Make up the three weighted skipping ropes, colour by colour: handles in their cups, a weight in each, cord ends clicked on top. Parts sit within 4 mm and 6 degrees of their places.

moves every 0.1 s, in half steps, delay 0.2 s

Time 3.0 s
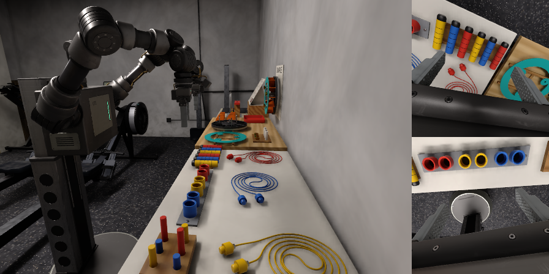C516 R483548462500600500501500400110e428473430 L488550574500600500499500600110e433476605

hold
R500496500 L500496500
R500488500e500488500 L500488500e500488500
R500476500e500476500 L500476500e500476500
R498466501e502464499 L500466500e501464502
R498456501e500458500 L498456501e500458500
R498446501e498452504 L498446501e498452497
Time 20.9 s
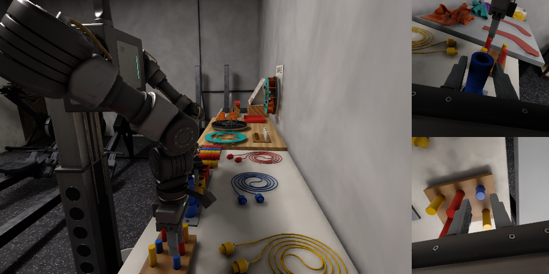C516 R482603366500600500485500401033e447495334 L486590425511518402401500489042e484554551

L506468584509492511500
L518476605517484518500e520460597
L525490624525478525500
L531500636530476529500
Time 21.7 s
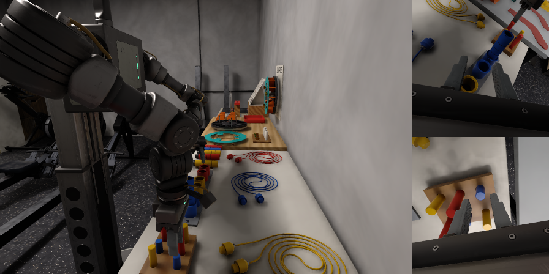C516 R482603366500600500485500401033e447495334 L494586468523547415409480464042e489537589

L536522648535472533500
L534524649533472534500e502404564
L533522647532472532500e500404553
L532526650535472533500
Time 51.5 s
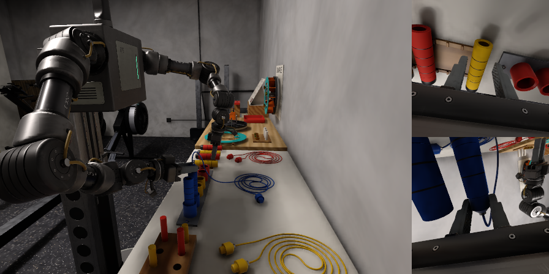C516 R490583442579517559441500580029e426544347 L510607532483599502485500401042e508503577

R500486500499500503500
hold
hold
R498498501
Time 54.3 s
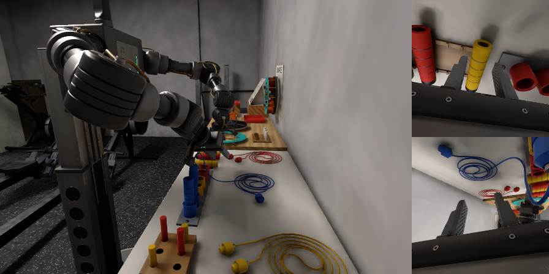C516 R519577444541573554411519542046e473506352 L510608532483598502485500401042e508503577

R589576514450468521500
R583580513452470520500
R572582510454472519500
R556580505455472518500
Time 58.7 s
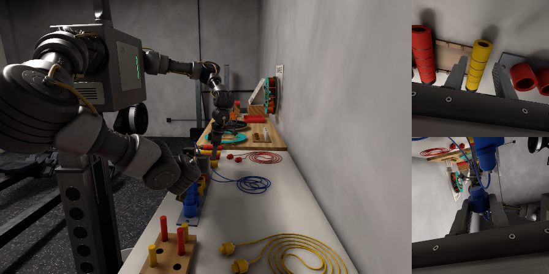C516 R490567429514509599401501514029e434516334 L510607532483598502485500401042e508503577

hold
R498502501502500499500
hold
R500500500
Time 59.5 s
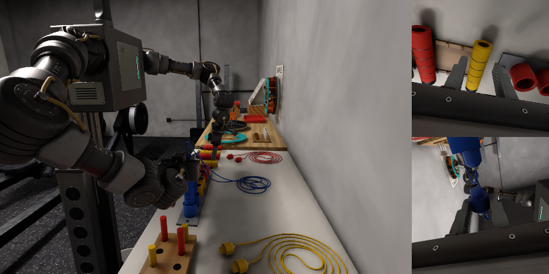C516 R486568428515500599401500515029e433519335 L510608532483598502485500401042e508503577

R500550500
R498548501501500502500
R498536501
R498526501500500500500
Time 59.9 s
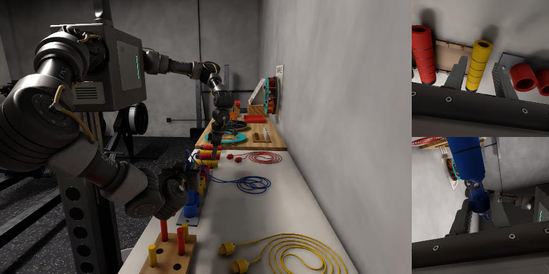C516 R486577428515499599401500515029e435524337 L510608532483598502485500401042e508503577

R500520500
R500520500
R500524500
R499526498
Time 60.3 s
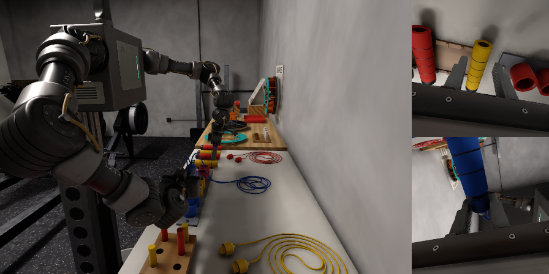C516 R486581428515498599401500515029e436527339 L510607532483599502485500401042e508503577

R499530498
R499528498
hold
hold
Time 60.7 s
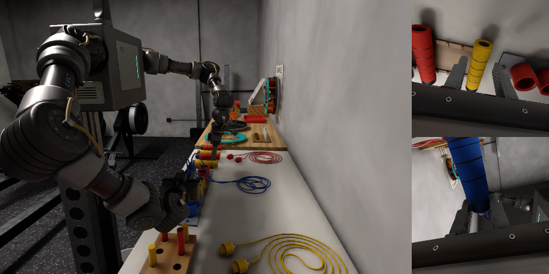C516 R486582429515497599401501515029e437529340 L510607532483599502485500401042e508503577

R501524497
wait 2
R500514496
R500504496
R501494497497500502500
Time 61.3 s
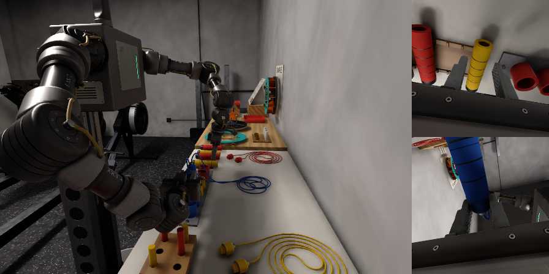C516 R486582429515496599401501515029e437529340 L510608532483599502485500401042e508503577

R499486498497500499500
R499484498
hold
hold
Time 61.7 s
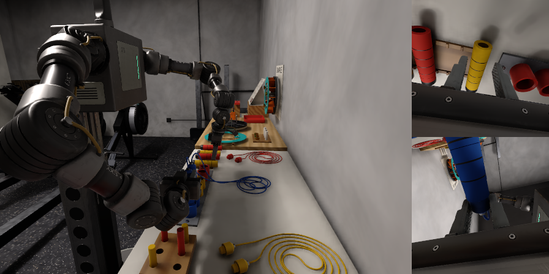C516 R486581428515498599401501515029e436527339 L510608532483598502485500401042e508503577

hold
hold
R500500500500500500504 L500524500
R500502500 L500546500
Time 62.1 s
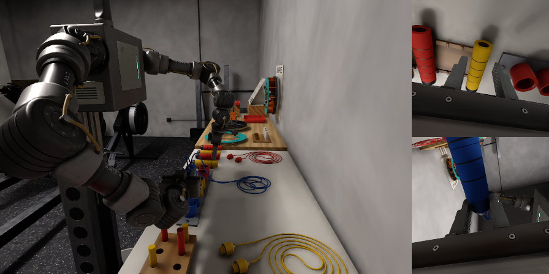C516 R486580428515498599401501515029e436527339 L510608532483598502485500401042e508503577

R500508500 L500556500
R500514500500500500517 L502546499500500500495
R500512500 L500528500
L498512501502500499495
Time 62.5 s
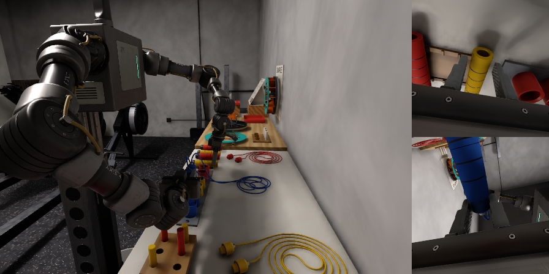C516 R486582428515498599401501515043e436528339 L511617532482598502485500401042e507510575

L500500500501502497495
R498500501
L500500500500500500495
hold
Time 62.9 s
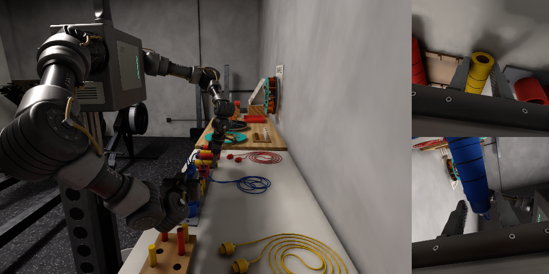C516 R486582428515498599401501515046e436528340 L510618531483599503484500401033e507511574

L500500500500500500495
R498500497 L500496500500500500504
R496498477 L500484500
R494498457497500499500 L499468498497500499500
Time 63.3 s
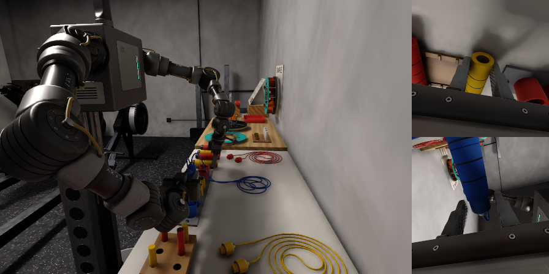C516 R486582428515498599401501515046e436528340 L510618532483599503485500401032e507511574

R495496455489500501500 L497452486492506493500
R496498465477500504500 L491442468484514484500
R497500467460500507500 L485434449474524474500
R499506462447500507495 L480432433465530467500
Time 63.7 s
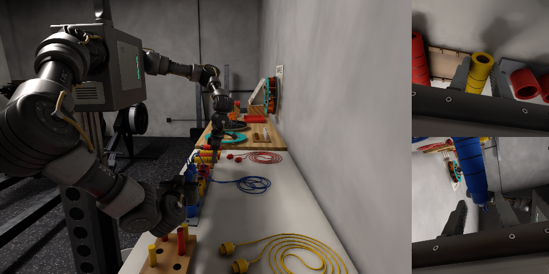C516 R485582420515505599401500515046e434522336 L510610529488599498481496402032e507505578

R500512459440500509500 L477434423460534463500
R499516457440500509495 L476436417459534464500e482498545
R498518455440500509495 L474438414459534464500e481510539
R500520452439500510495 L472440410458534462500e475528537
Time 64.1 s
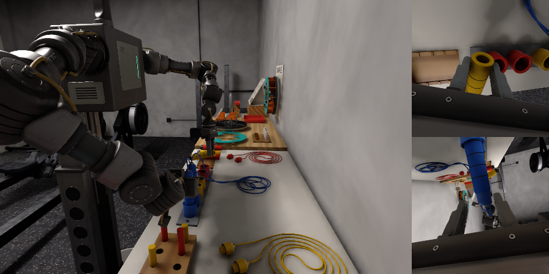C516 R485584413514542590401500515041e432507331 L505596514509596473456480412032e504502588

R501522453439498510495 L471442408459534461500
R501524453439498510500 L471444408459534461500
R501524453440500509500 L471446408458534462500
R503524452439500510500 L470448407458534462500
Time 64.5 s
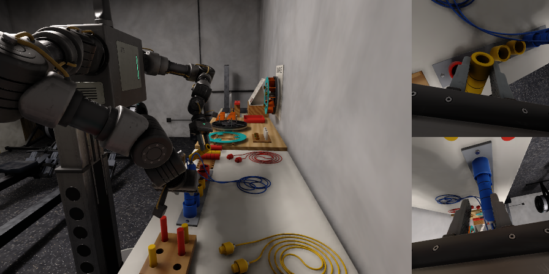C516 R485588403510576565401500515033e433501330 L500584496523580445431473432032e499509594

R502526455440500511500e566494520 L471452404458534462500e452598509
R503528457441500510500e580498528 L471456401458534459500e456598491
R502528460443500509500e585502537 L474464397457534460500e458598475
R501524469449500508500 L478476400457532460500e464588461
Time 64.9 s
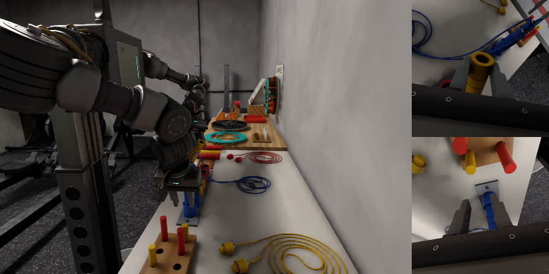C516 R485593393504596529401500515033e444500333 L493574477524555420412478458032e491528596

R501520481462500506500 L487498416460530463500e471574457
R500514491475500505500 L497516435467528466500e477558460
R498508497488500502500 L504526459475522475500e483542470
L504524479482514485500e489524481
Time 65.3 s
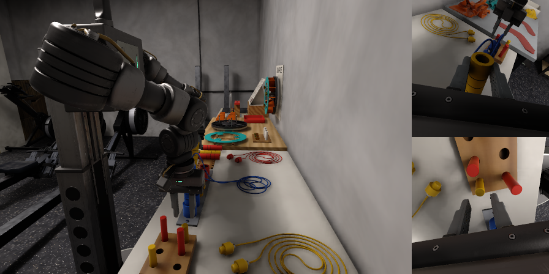C516 R485597388500600502401500515033e458501340 L491573460516526405402494482032e485542588

R498502501 L504518495492508493500
hold
hold
hold
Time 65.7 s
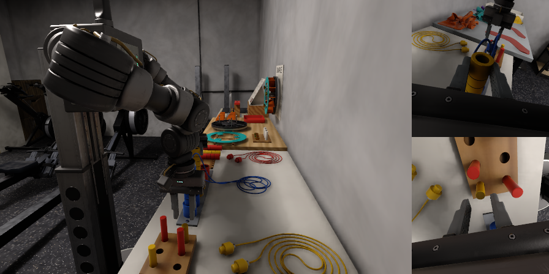C516 R485597388500600500401500515033e459502341 L491576457511517402401500489032e484545586

L497508499501500497500
L497516499
L497526499
L500532500
L500536500
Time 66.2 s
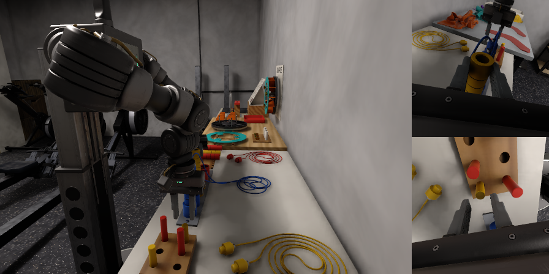C516 R485597388500600500401500515033e459502341 L491578457511517402401501489032e483546585

L501538502
L499540503
L500540500
L499530498
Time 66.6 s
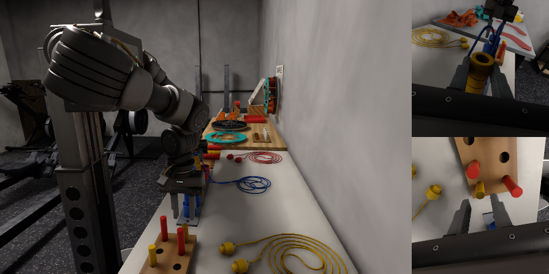C516 R485597389500600500401500515033e459502341 L491585458511517402401501489033e481550584

L500520500
L500510500
hold
hold
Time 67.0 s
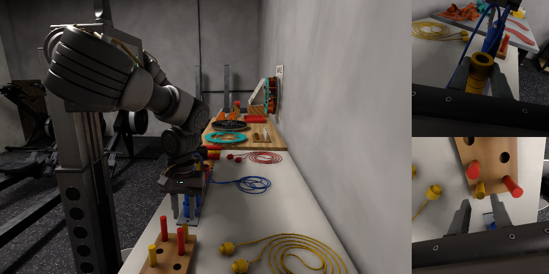C516 R485597388500600500401500515033e459502341 L491591457511518402401501489032e480551582

hold
L500500500500500500510
hold
hold
hold
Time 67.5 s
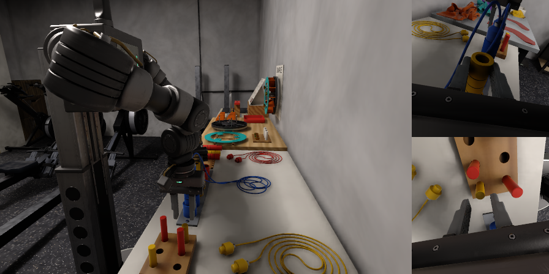C516 R485597388500600500401500515033e459502341 L491591457511518402401501489039e480551582

L498494513
L496482534
L499472558505496504500
L506468575510490510500
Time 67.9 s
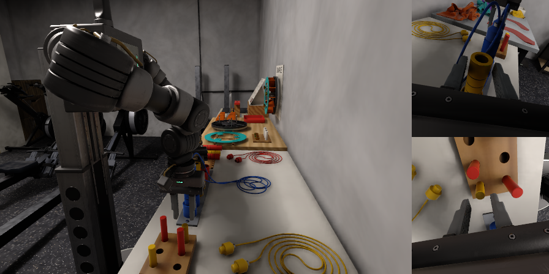C516 R485598388500600500401500515033e459502341 L491590460511518402401501489042e479550585

L516474592521482520500
L525490608531474531500e498430586
L530504618537468537500e500420581
L533514624541466539500
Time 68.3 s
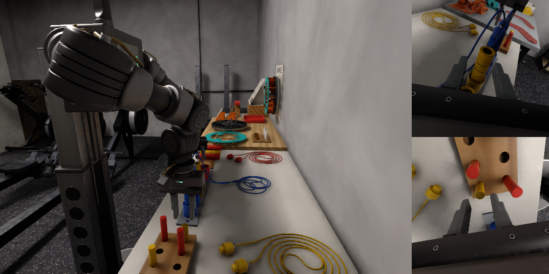C516 R485597388500600500401500515033e459502341 L494585478519533407403490477042e478540601

L534518625541466539500
L535522627541466539500
L535526630541466539500
L533528626539466540500e518416524
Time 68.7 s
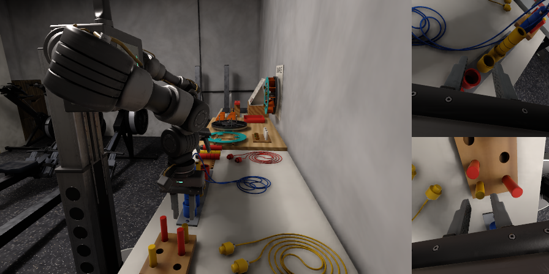C516 R485597388500600500401500515033e459502341 L501588503526562426416476450042e478523615

L532530629542466541500
L533532631542466541500
L533532631542466541500
L530532630542464541500
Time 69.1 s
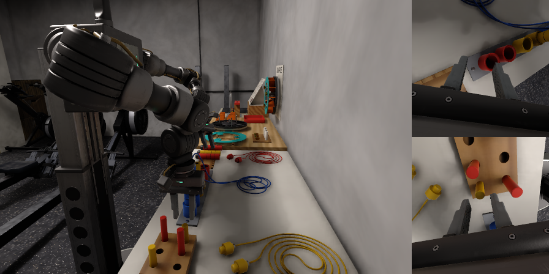C516 R485597388500600500401500515033e459502341 L507593528521585452438473426042e481508619

L529534628543466540500
L526536628543466540500e540472466
L525536617541468539500e544482456
L522534603538468538500
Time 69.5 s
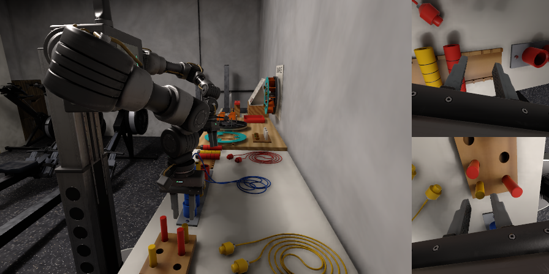C516 R485597388500600500401500515033e459502341 L513600554504598480464483408042e486501615

L514532577531474531500
L508526551524482521500
L504520528514490513500
hold
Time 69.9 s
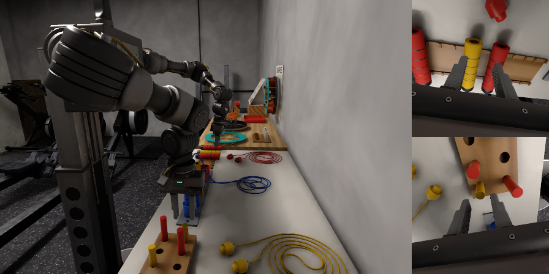C516 R485597388500600500401500515033e459502341 L516606570485599500483498401042e493502607

hold
hold
L500524500
L500548500
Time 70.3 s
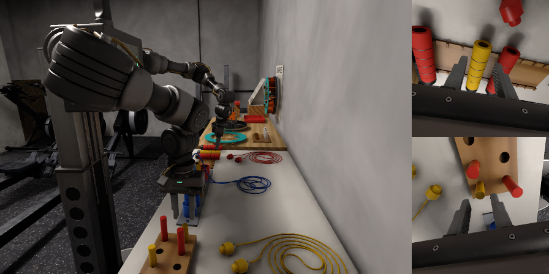C516 R485597388500600500401500515033e459502341 L516607572483598503485500401042e494503605

L498556501
L500546500500500500495
L500528500
L499510498500500500495
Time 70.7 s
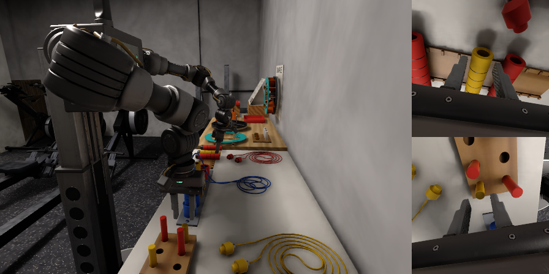C516 R485597388500600500401500515033e459502341 L516617572483598503485500401042e495509602

L502500499499500498495
L500498500499500498495
hold
L500500500500500500495
